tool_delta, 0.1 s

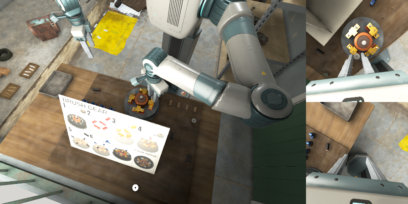R -318 593 592, 0 100 0, -9 0 100, 72. L 22 634 332, 0 100 0, -60 0 80, 31. Base. Camera 746, 3 90 43, 100 -3 0

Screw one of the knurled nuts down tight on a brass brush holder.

R500500500500500500500 L500500500500500506500
